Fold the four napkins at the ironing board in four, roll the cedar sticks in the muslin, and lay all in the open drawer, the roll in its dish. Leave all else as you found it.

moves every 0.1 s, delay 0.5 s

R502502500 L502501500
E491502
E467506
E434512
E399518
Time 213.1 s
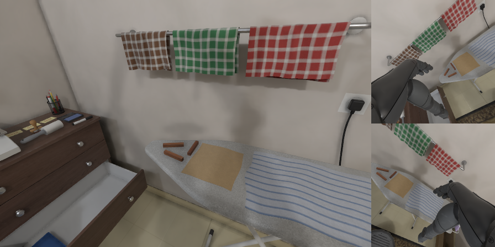C529 R523478293500600500545500589096t515488623i521606624m504606625r487607622l472604602e558482232 L460470323500600500454500411096t515512623i521394624m504394625r487393622l472396602e417488277 E527525

E374522
E361524
E366524
E385520
E417515
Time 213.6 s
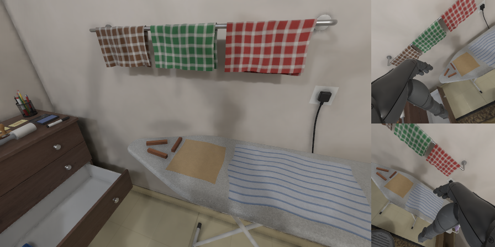C531 R513478296500600500532500595096t515488623i521606624m504606625r487607622l472604602e557481241 L447469316500600500468500405096t515512623i521394624m504394625r487393622l472396602e411488264 E519527

hold
hold
hold
hold
hold
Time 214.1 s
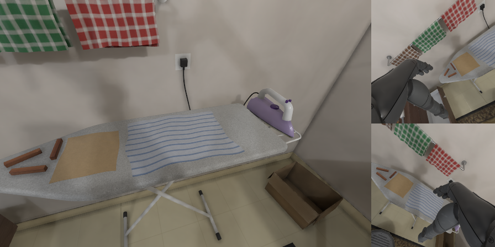C537 R470475289500600500467500594096t515488623i521606624m504606625r487607622l472604602e538479273 L405467265500600500533500406096t515512623i521394624m504394625r487393622l472396602e409485202 E481533

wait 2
E504500
E520501
E545502
E576504
E606506
E632507
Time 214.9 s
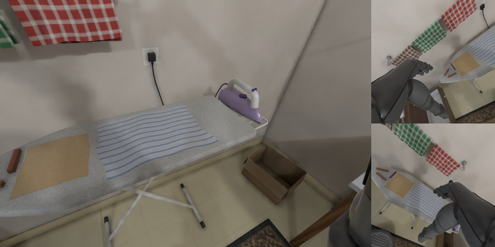C538 R463475285500600500456500590096t515488623i521606624m504606625r487607622l472604602e533478277 L401466254500600500544500410096t515512623i521394624m504394625r487393622l472396602e412485192 E474534

E652509
E666509
E673510
E673509
E663509
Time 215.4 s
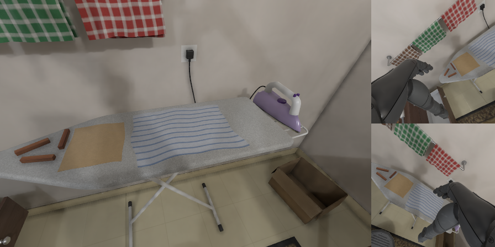C539 R478475294500600500480500598096t515488623i521606624m504606625r487607622l472604602e544478268 L411466279500600500519500402096t515512623i521394624m504394625r487393622l472396602e406484216 E489535

E648508
E626507
E599506
E567504
hold
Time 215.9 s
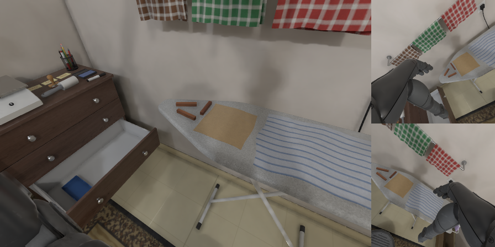C541 R533474291500600500560500580096t515488623i521606624m504606625r487607622l472604602e558478225 L477466331500600500440500420096t515512623i521394624m504394625r487393622l472396602e427484293 E537538

hold
hold
hold
hold
hold
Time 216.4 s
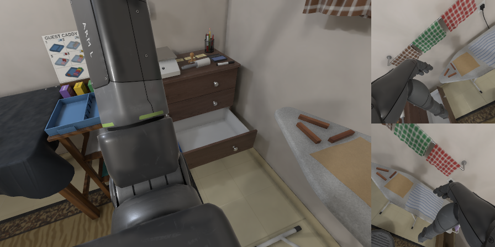C541 R563474260500600500596500528096t515488623i521606624m504606625r487607622l472604602e543478193 L542466327500600500404500472096t515512623i521394624m504394625r487393622l472396602e480484326 E574540

hold
E495501
E477503
E448506
E414509
E383513
E359515
E345517
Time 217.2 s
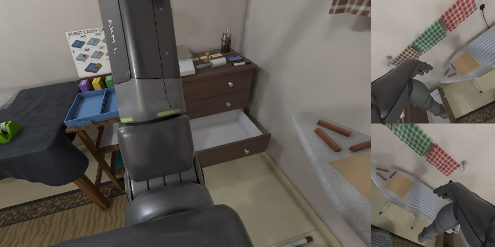C541 R564474257500600500597500523096t515488623i521606624m504606625r487607622l472604602e541478191 L547466324500600500403500477096t515512623i521394624m504394625r487393622l472396602e485484327 E577540

E341518
E346517
E363515
E389512
E424509
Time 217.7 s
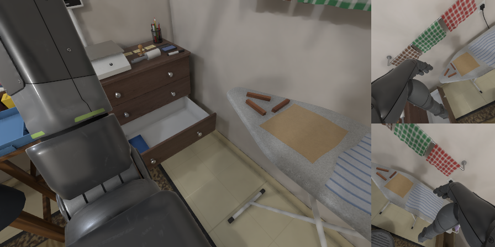C545 R548473282500600500578500562096t515488623i521606624m504606625r487607622l472604602e555476212 L504464336500600500421500438096t515512623i521394624m504394625r487393622l472396602e446483311 E552543

hold
hold
hold
hold
hold
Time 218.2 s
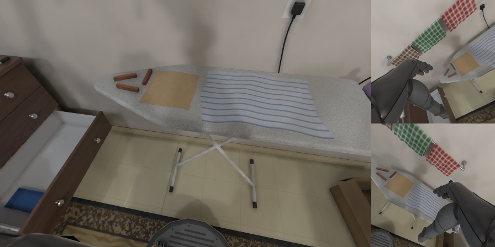C552 R501471301500600500514500599096t515488623i521606624m504606625r487607622l472604602e554474255 L432462309500600500486500401096t515512623i521394624m504394625r487393622l472396602e406481252 E508548

hold
hold
B502498500
B507491500
B516479500
R506502504 B525468500
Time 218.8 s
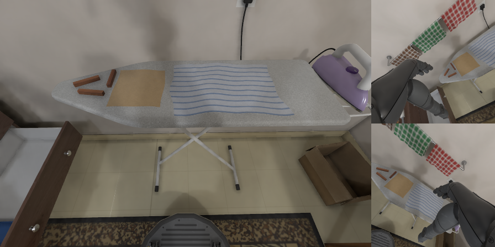C553 R491471300500600500499500600096t515488623i521606624m504606625r487607622l472604602e550474263 L421462299500600500500500400096t515512623i521394624m504394625r487393622l472396602e405480238 E500549

B533459500
B538453500
B540451501
B539451501
B536454501
B530462500
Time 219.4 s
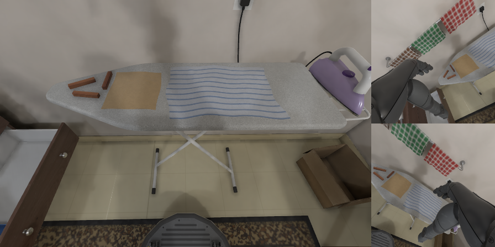C553 R492470301501600500499500600096t515488623i521606624m504606625r487607622l472604602e553474265 L422462299501600501500501400096t515512623i521394624m504394625r487393622l472396602e407480240 E500549

B523472500
B514483500
hold
hold
hold
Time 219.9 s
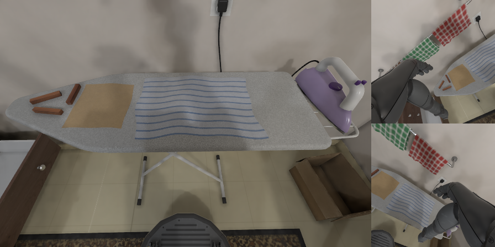C553 R491471300500600500499500600096t515488623i521606624m504606625r487607622l472604602e549474262 L421462299500600500500500400096t515512623i521394624m504394625r487393622l472396602e404480237 E500549

hold
hold
hold
hold
hold
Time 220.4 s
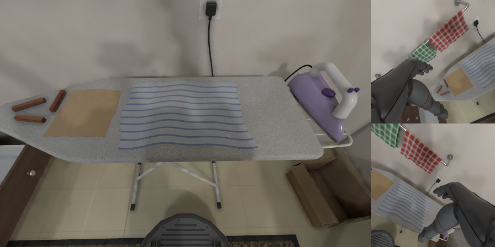C553 R490471300500600500499500600096t515488623i521606624m504606625r487607622l472604602e549474261 L421462298500600500500500400096t515512623i521394624m504394625r487393622l472396602e404480237 E500549

hold
hold
hold
R503499500 L503498500
R503493499e497492497 L503493499e503490499
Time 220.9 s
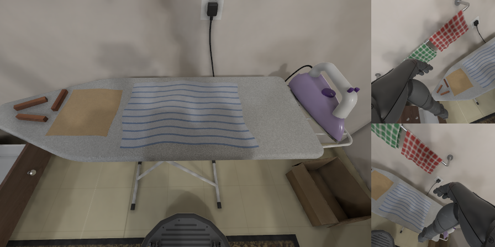C553 R491470300500600500499500600096t515488623i521606624m504606625r487607622l472604602e550474262 L422462299500600500500500400096t515512623i521394624m504394625r487393622l472396602e405480238 E500549

R502486498e497484496 L503486499e501483498
R501479498e497478495 L502479498501500500500e501476497
R501475499e492478495 L501474499e506473501
R501474501e490478495 L501473500e507474505
R502477502e493479497 L502477502e505475504
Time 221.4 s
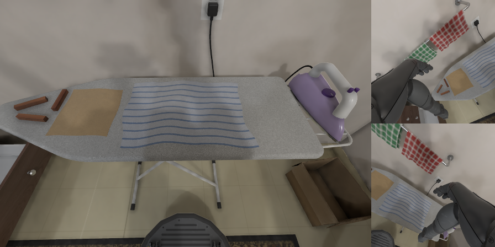C553 R491470300500600500499500600096t515488623i521606624m504606625r487607622l472604602e550474262 L421462298500600500500500400096t515512623i521394624m504394625r487393622l472396602e405480238 E500549

R502480503e496479498 L502480503e502476501
R502482502e498478499 L502481503e502476499
R502480502e496478498 L501479502e502476502
R502480502e496478498 L501480502e503476501
R501480502e495478498 L501480502e503476503
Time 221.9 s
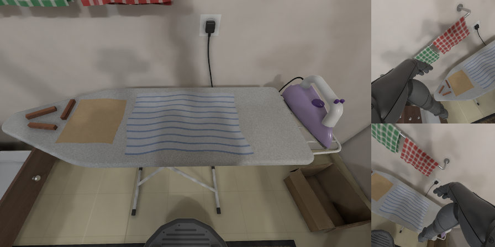C551 R491469303500600500499500600096t515488623i521606624m504606625r487607622l472604602e548475265 L422461302500600501500501400096t515512623i521394624m504394625r487393622l472396602e406480242 E500549

R501481502e496479499 L502481502e503477502
R502481502e497479499 L502481502e502477502
R502481502e498478499 L502481503499500500500e503476501
R502484502e502478501 L502484502e500477497
R502490502e504481502 L502489502e497482496
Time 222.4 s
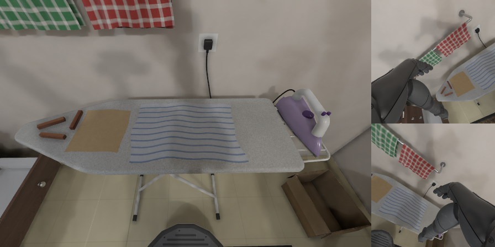C549 R491470307500600500499500600096t515488623i521606624m504606625r487607622l472604602e547476268 L421462306500600501500501400096t515512623i521394624m504394625r487393622l472396602e406481246 E500549

hold
R502501501
hold
hold
hold
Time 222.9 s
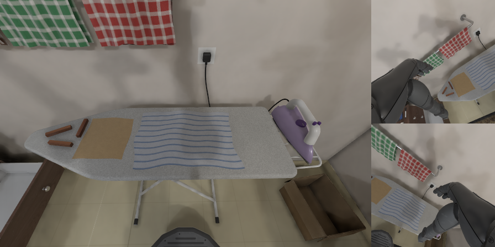C549 R491471310500600500499500600096t515488623i521606624m504606625r487607622l472604602e548477270 L422463309500600500500500400096t515512623i521394624m504394625r487393622l472396602e406481248 E500549

hold
L501501500
L498502500501500501500
L492503498502501502500
L485505495502501503500
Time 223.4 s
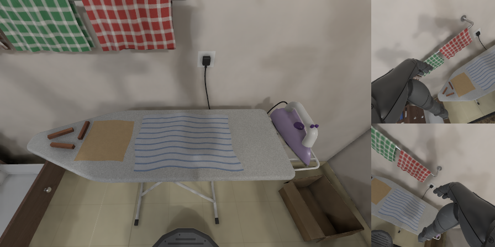C548 R491473310500600500499500600096t515488623i521606624m504606625r487607622l472604602e549477271 L421465309500600500500500400096t515512623i521394624m504394625r487393622l472396602e405482247 E500549

L479507493503501503500
L474509492503502504500e485510485
L468513491504503505500e481513482
L465517490504504507500e478517480
L462522490505505508500e473523480
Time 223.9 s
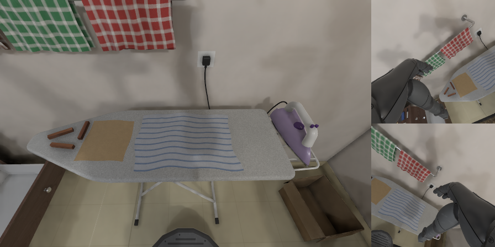C548 R491473310500600500499500600096t515488623i521606624m504606625r487607622l472604602e549477271 L419465308499600502499502400096t515512623i521394624m504394625r487393622l472396602e403483246 E500549

L460526491505507509500e472528481
L460532493505508509500e470533482
L463537496505510510500e470539484
L468542500506513511500e470543488
L474546505506515512500e471549493
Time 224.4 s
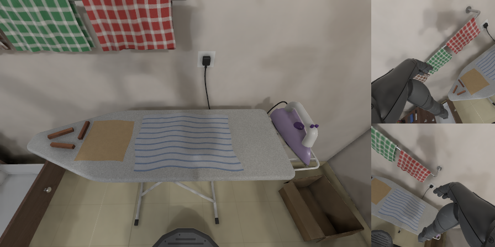C548 R491473310500600500499500600096t515488623i521606624m504606625r487607622l472604602e549477271 L403471304490599508494508400096t515512623i521394624m504394625r487393622l472396602e394489238 E500549

L483548511507517514500e474551497
L494549517508519515500e477553504
L504548522509520514500e480556513
L512546527509517510500e484556521
L517545530508511503500e489554528
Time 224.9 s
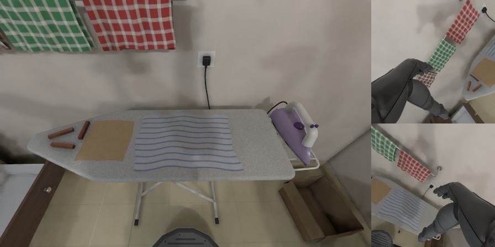C548 R491473310500600500499500600096t515488623i521606624m504606625r487607622l472604602e550477271 L383489302476595521475515404096t515512623i521394624m504394625r487393622l472396602e378508230 E500549

L520542531506504495500e495550533
L523539532504500489500e499548537
L527535533504497485500e505545540
L533529532504496483500e510541543
L538525530503495482500e514537543
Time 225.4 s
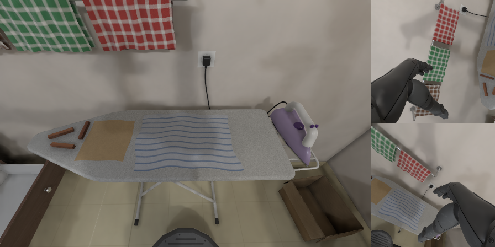C548 R491473310500600500499500600096t515488623i521606624m504606625r487607622l472604602e550477271 L382512312466583544444520420096t515512623i521394624m504394625r487393622l472396602e367537234 E500549

R502502500 L543526531501494481500e518534543
L546538534495492481500e522532542
L545557535487490484500e521530533
L538571530482488489500
L530575522480488493500
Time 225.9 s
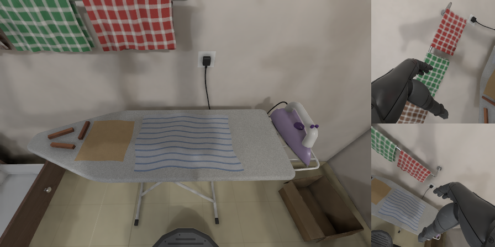C548 R491473310500600500499500600096t515488623i521606624m504606625r487607622l472604602e550477271 L396529329484585551452538421096t515512623i521394624m504394625r487393622l472396602e367562253 E500549

L526572513481489496500
L524567506483490498500e508515503
L522559501486491499500e506511501
L520553498488491499500e506512500
L517544496491493500500e506511501
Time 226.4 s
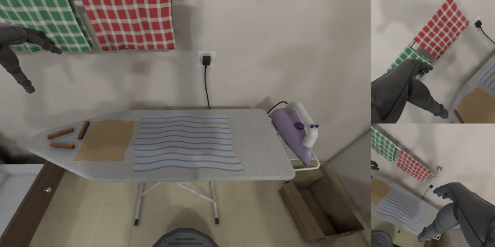C549 R491473310500600500499500600096t515488623i521606624m504606625r487607622l472604602e549477271 L416555344500594534477533408096t515512623i521394624m504394625r487393622l472396602e377578271 E500549

L515536496493495500500e505509501
L512529496494496500500e504506501
L509521496496496500500
L505513497498498500500
L503506498499499500500
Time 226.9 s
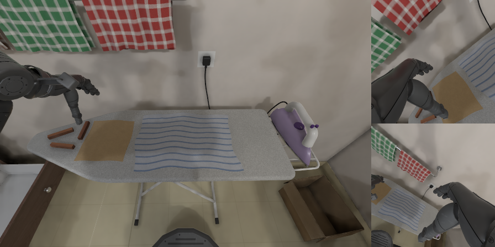C548 R491473310500600500499500600096t515488623i521606624m504606625r487607622l472604602e549477271 L427586345501600508495508400096t515512623i521394624m504394625r487393622l472396602e381587272 E500549

hold
hold
hold
hold
hold
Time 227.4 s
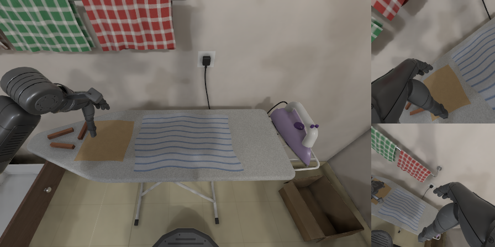C549 R491473310500600500499500600096t515488623i521606624m504606625r487607622l472604602e549477271 L432597343500600500500500400096t515512623i521394624m504394625r487393622l472396602e383591272 E500549

L502501500
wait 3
R504508499t500504501i500497501m500496500r500496500l500497502e506499498 L502501500t500497501i500503501m500504500r500504500l500503502
R507515500t500509501i500491501m500491500r500491500l500493504e515498498 L502501501t500491501i500509501m500509500r500510500l500507504
R511524501t500511501i500489501m500488500r500488500l500491504e525499503 L503502502t500488501i500511501m500512500r500512500l500509504
R513530502t500512500i500488500m500488500r500488500l501491504e528502508 L504503503t500488500i500512500m500512500r500512500l501509504
R514536504t500512500i500489500m500488500r500488500l501492503e531506511 L505503504t500489500i500511500m500512500r500512500l501508503
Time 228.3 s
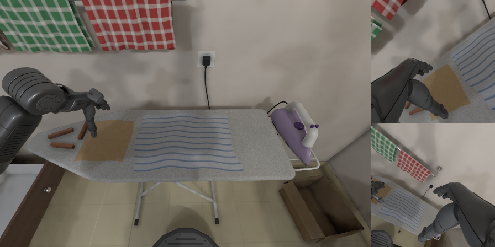C548 R491473310500600500499500600096t515488623i521606624m504606625r487607622l472604602e549477271 L432598343500600500501500400096t515512623i521394624m504394625r487393622l472396602e383591272 E500549

R515539505t500505500i500498500m500499500r500494500l500496502 L505504505t500495500i500503500m500502500r500506500
R515540505t501519499i500490500m500494499r500495500l500495502 L505504506t501481500i500510500m500506500r500505500l500505502
R515540505t500502500i500497500m500497500 L505504506t500497500i500503500m500503500l500503501
R515539506t500513500i500494500m500495500 L505504506t500487499i500507500m500505500
R515539506t499494500i500502499l500499500e524510508 L505505505t499506500i500498500m500501500
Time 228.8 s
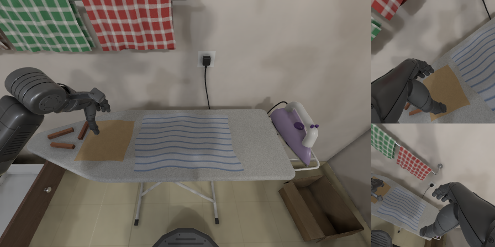C548 R494481311500600500499500600080t515499624i521594626m504594625r488595622l472595607e559477273 L433598344500600500501500400080t515500624i521406626m504406625r488405622l472405607e384591273 E500549

R515539507i500501500 L505505505
R515539507i500502500 L505505506
R515539508 L505505506
R516539508 L506505506
R516539509e519513506 L506505507
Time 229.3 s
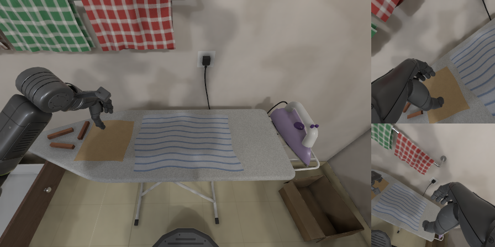C549 R501501314500600500499500600057t515513624i521584626m504586625r488586622l472588610e574482279 L434600347500600500501500400057t515487625i521416626m504414625r488414622l473412609e386592275 E500549

R516539509 L506506507
R515538509 L506506507500501501500
R515538509 L506506506
R515538509e516520512 L506506507
R515538509e516520511 L506506507
